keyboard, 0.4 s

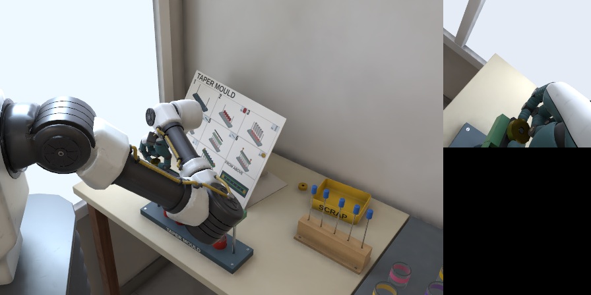R -170 782 1049, 1 100 -1, -79 1 62, 13, tips 17 28 106, 17 67 107, 7 44 68, -10 40 61, -21 40 55. Base. Camera 1729, 1 56 83, 100 -1 0

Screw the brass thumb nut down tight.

> d1 s1 e41 x13 middle 0 0 -4 ring 0 1 -3 little 0 1 -3
